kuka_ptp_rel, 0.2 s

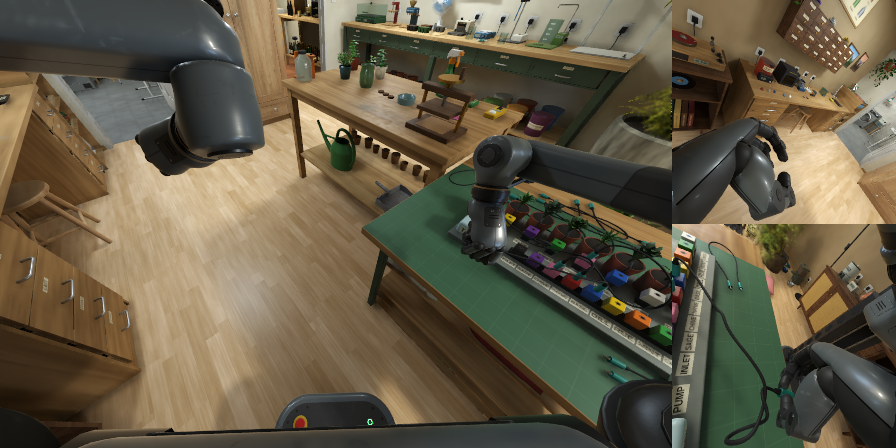R joints 63 86 -72 95 -70 102 26, 433 -330 92, 15 3 -99, -99 7 -15, 0, tips 14 35 107, 25 55 110, 6 45 63, -14 43 56. L joints 138 75 -112 123 -107 104 21, 507 242 344, 90 19 -40, 31 -91 27, 5, tips 17 -31 108, 25 -61 109, 6 -44 75, -13 -40 66. Torso joints 514. Base. Head -1 47. Camera 130 -2 528, 68 -2 -74, -3 -100 0

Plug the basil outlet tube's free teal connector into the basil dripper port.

R: PTP_REL {A1 -0.04, A2 -4.69, A3 0.15, A4 -5.93, A5 4.35, A6 1.93, A7 -0.77}
L: GRIP(4.4)
